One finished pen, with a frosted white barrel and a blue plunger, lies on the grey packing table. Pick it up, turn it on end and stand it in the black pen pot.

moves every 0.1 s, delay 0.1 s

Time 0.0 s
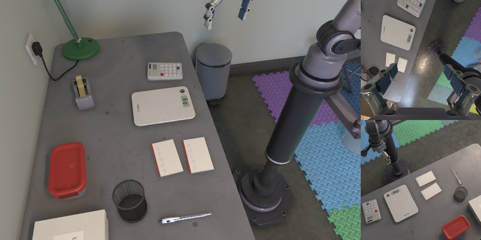C550 R533604429492600506587504549106

hold
R499501495500499500500
R496503486500498500500
R492507472500494501500
R488511457500489503500
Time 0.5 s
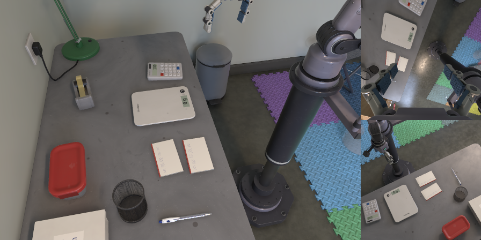C550 R531606422491599505585505553106

R486515447500485505500
R485518442500484508489
R484521442499484510500
R484522442499484510477
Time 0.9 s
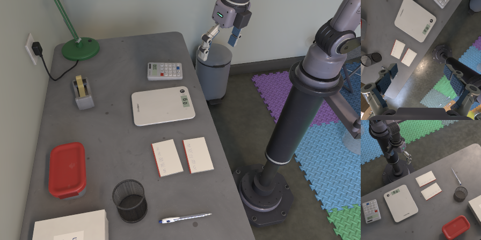C550 R525613402481598504572511569103

R484523443500484510500
R484525443501485510489
R484526444501485511500
R485527445501485511487
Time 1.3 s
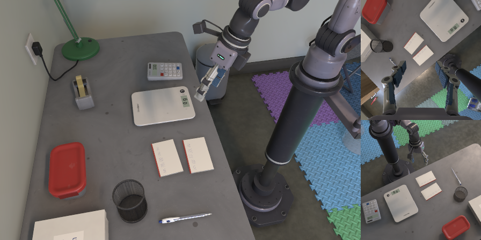C550 R517625374465594499549519585072

R485529446502485511500
R485530446503485511487
R486530446504485510500
R486532447505485508496
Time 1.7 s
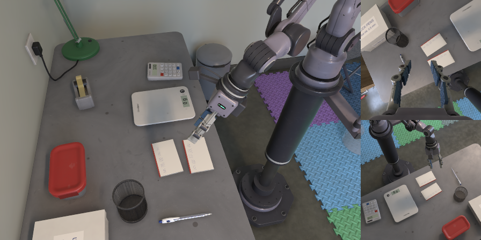C550 R510637350451587494525520595048

R487534449507485505500
R487535451509484503500
R488535454509484502500
R490535459509484502500
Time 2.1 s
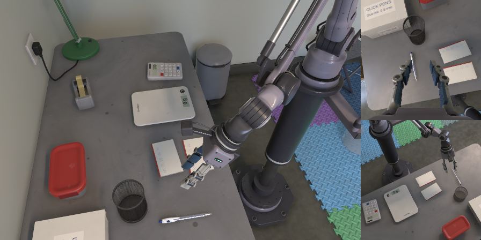C550 R505651331448585493504510599045

R492529469508486501500
R495520480505491500500
R498511490502496500500
hold
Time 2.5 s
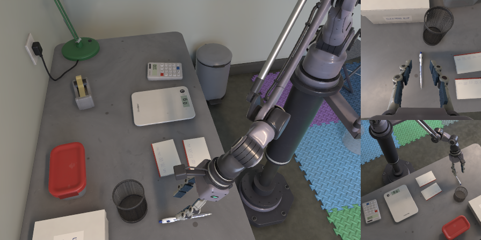C550 R501662319448585493487500599045

hold
hold
hold
R496504500
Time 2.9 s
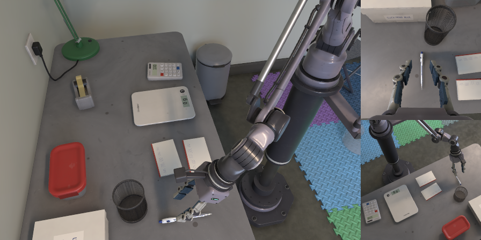C550 R502662319448585493487500599045

R492510500500500500497
R487518500500499500500
R484525500500499500493
R485529500
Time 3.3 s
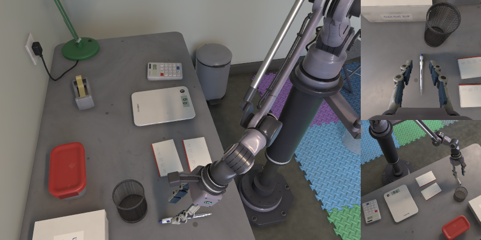C550 R496670319448585492486500599037

R489529500
R493525500
R496519500
R499513500
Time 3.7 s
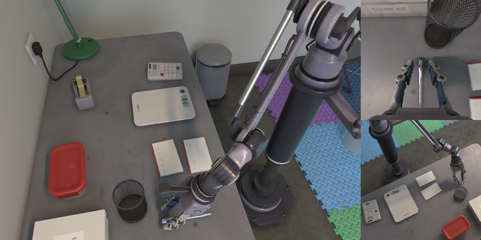C550 R493680319448585492486500599037

R500508500
R500504500
R500502500500499500471
hold
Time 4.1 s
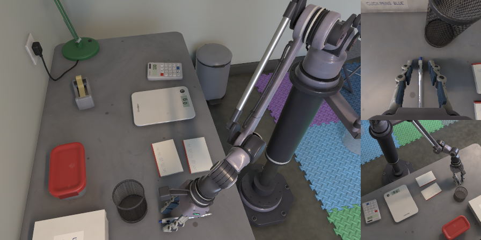C550 R493683319447585492485500599037

R499501500500500500500
hold
hold
hold
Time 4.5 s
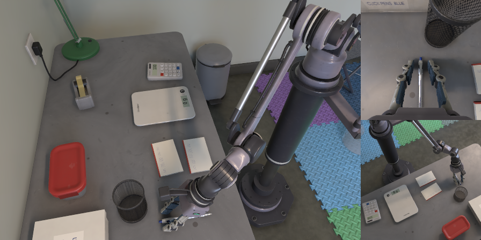C550 R493683319447585492485500599016

hold
hold
R500495500
R499487500
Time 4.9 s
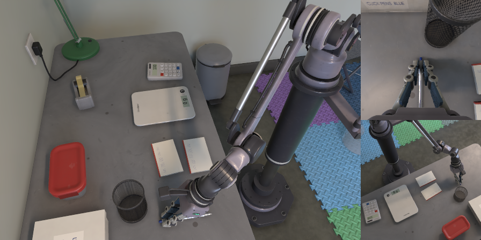C550 R492683319447585492485500599011

R499475500500500501500
R498464501499500503500
R496454502498499509500
R494449503496499517500
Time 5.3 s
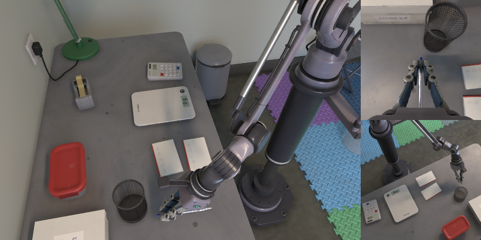C550 R491667319443581491485500599011

R493448505495498523500
R491450506494498527500
R488452507494498530500
R486455508494498532500
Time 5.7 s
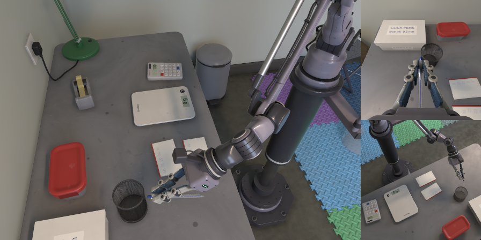C550 R487645322417553484482502598011

R484459509493498533500
R482465509493498533500
R480474510494498531500
R480481510494498528500
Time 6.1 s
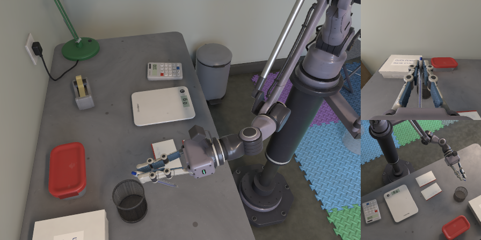C550 R480630326403508478478501598011

R482489508495499521500
R485497507498500511500
R490500504499500504500
hold
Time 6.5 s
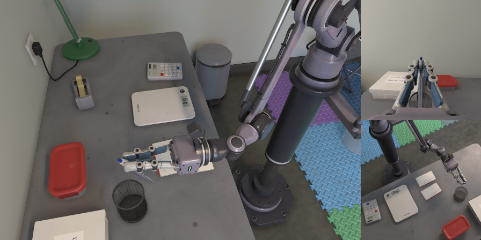C550 R473627329403488477477500597011

hold
hold
R495500499
R488501498
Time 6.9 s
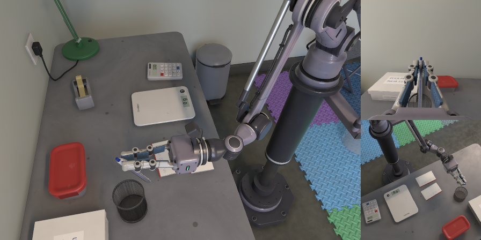C550 R473627329403488477477500597011

R478505496
R472511494
R475521495
R483531496
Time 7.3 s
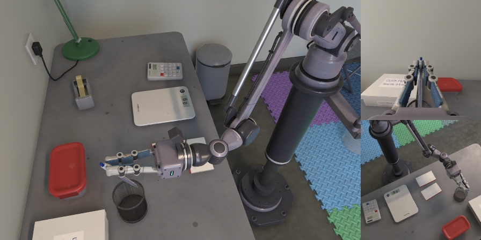C550 R462632327403488477477500597011

R492536499
R499537500
R503535501
R505530501
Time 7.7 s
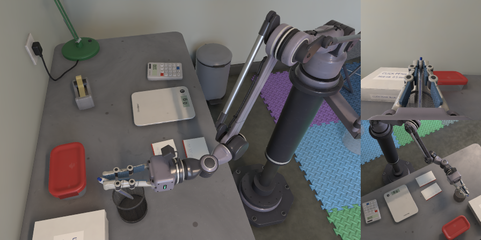C550 R461648327403487477477500597011

R504524501
R503518501
R502512501
R502507500
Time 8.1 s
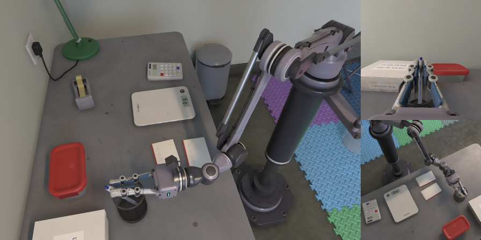C550 R462656327403488477477500597011

R501503500
R500501500
hold
hold
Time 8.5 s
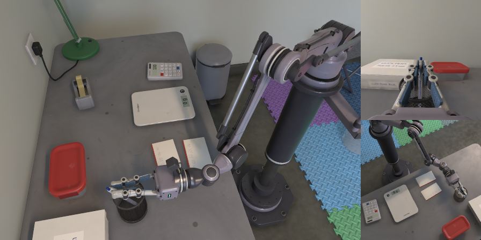C550 R462657327403488477477500597011

R500500500500500500531
hold
hold
hold
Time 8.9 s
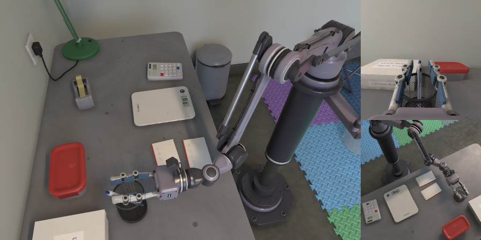C550 R462657327403488477477500597042

R501497500
R503491501
R507481502
R511470503
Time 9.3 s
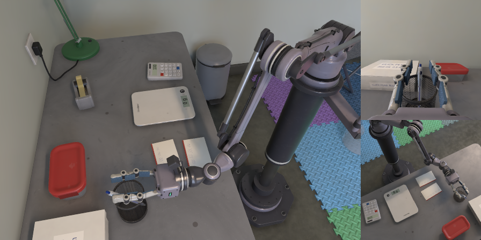C550 R464653328403488477477500597042

R515463503
R518460504
R519460504
R519462505
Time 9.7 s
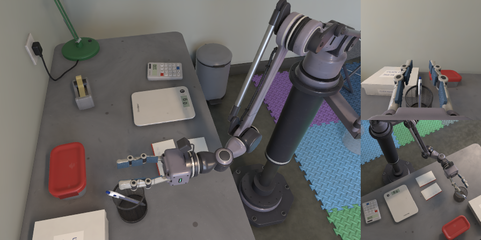C550 R471636329403488477477500597042

R517469504
R512479503
R506488501
hold
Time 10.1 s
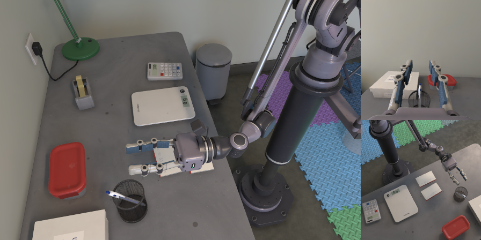C550 R477626331403488477477500597042

hold
hold
hold
hold
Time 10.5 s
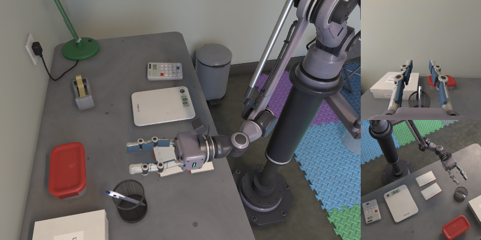C550 R477626330403488477477500597042

hold
hold
hold
hold
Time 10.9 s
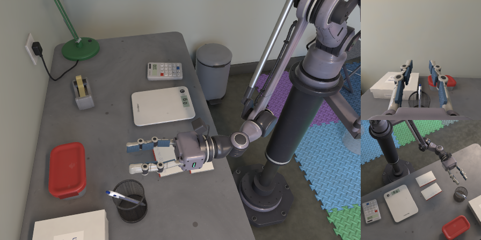C550 R477626331403488477477500597042

hold
hold
hold
hold
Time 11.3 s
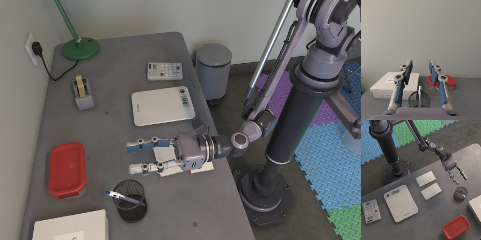C550 R477626331403488477477500597042

hold
hold
hold
hold
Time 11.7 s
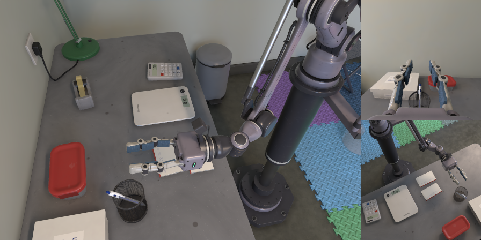C550 R477626331403488477477500597042

done
